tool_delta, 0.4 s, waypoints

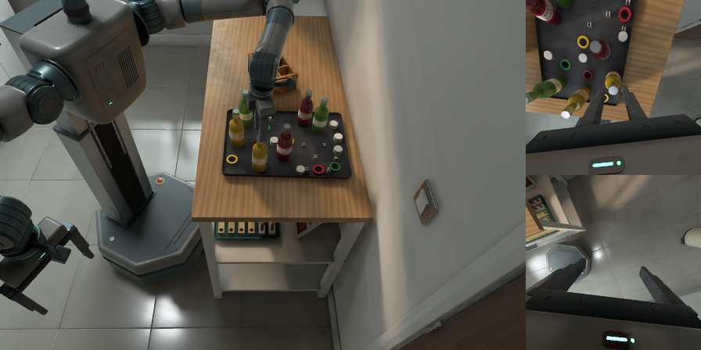R -403 791 287, 0 100 0, -45 0 -90, 128. L 25 885 828, 0 100 0, 28 0 -96, 42. Base. Camera 1941, 3 80 59, 100 -4 0

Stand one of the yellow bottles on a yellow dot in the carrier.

R500500500500500500500 L501499542500500500500 B500500500
